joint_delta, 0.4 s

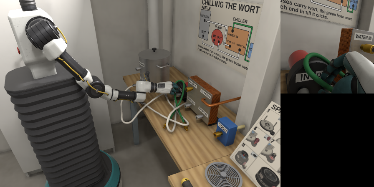R joints 24 0 43 -112 -25 152, 667 -222 82, 74 2 -67, 50 -69 53, 19, tips 15 29 124, 24 63 125, 7 64 125, -10 40 67, -21 39 59. Torso joints 405. Base. Camera -20 -1105 726, 38 77 -51, 88 -47 -5

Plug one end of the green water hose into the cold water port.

R500500500501500499488t500504500i500492500m500492500r500501500l500500500 B500500500
